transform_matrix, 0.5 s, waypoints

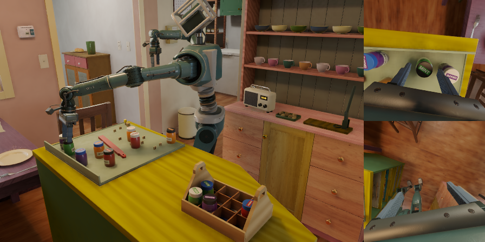R 399 -310 302, 0 0 -100, 0 -100 0, 110. L 556 583 98, 11 13 -98, 76 -65 0, 66. Base. Camera -252 1667 624, 21 -91 -34, -97 -22 -1
right matrix: 1.000 0.000 0.000 0.399 0.000 -1.000 0.001 -0.310 0.000 -0.001 -1.000 0.302; gripper: 0.110
left matrix: 0.639 0.761 0.113 0.556 0.750 -0.649 0.132 0.583 0.174 0.001 -0.985 0.098; gripper: 0.066
base: 0.000 0.000 0.000

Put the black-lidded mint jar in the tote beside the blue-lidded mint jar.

right matrix: 1.000 0.000 0.001 0.399 0.000 -1.000 0.000 -0.310 0.001 0.000 -1.000 0.301
left matrix: 0.639 0.761 0.109 0.556 0.750 -0.649 0.130 0.582 0.170 -0.001 -0.985 0.076; gripper: 0.056
